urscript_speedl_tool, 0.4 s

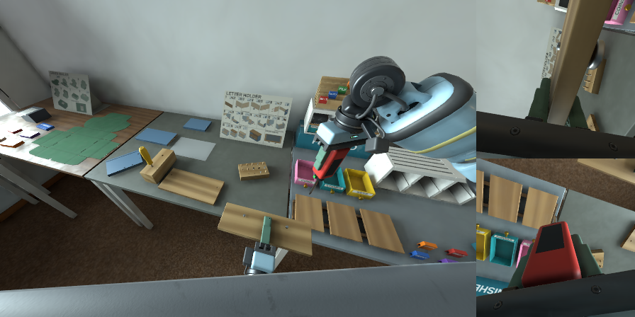R 239 309 296, 0 100 1, -97 0 -25, 42. L 82 449 192, 25 -1 97, 1 100 1, 16. Base. Head -3 45. Camera 1423, 0 70 71, 100 0 0

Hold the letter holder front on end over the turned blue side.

speedl(in_tool([0.000, 0.000, 0.000, 0.00, 0.00, 0.00]), a=5) # right
rq_move(181) # right
speedl(in_tool([0.000, 0.000, 0.000, 0.00, 0.00, 0.00]), a=5) # left
rq_move(255) # left
set_base([0.017, 0.035, 0.000])
set_head([0.00, 0.00])
